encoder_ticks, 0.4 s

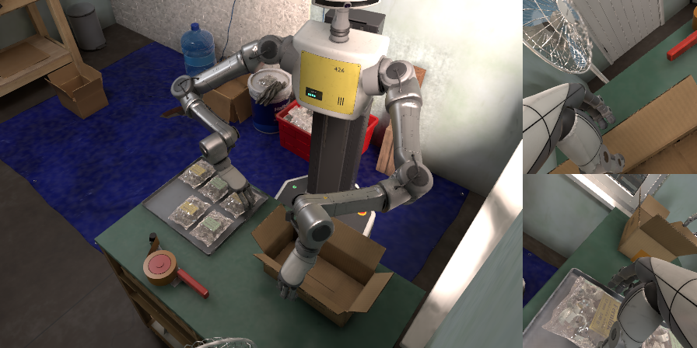R joints 31 59 -49 127 68 -57 -11, 499 -168 812, -1 0 -100, 28 96 0, 92, tips 10 -3 134, 25 105 135, 6 105 135, -11 106 131. L joints 67 37 -51 76 59 -81 34, 782 180 938, -24 6 -97, -95 21 25, 48, tips 13 -19 134, 25 -83 136, 6 -83 135, -11 -84 132. Torso joints 698. Base. Camera 1318 389 2003, -59 -33 -73, -47 88 -3
2404,2714,1495,3491,2819,1403,1928,92,10,-3,134,25,105,135,6,105,135,-11,106,131,2805,2471,1464,2917,2723,1131,2432,48,13,-19,134,25,-83,136,6,-83,135,-11,-84,132,698,0,0,2048

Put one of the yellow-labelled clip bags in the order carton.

2387,2699,1480,3467,2796,1421,1909,76,12,7,134,25,96,135,6,96,135,-11,97,131,2796,2466,1461,2908,2725,1133,2427,33,14,-27,135,25,-73,136,6,-74,135,-11,-74,132,698,0,0,2048
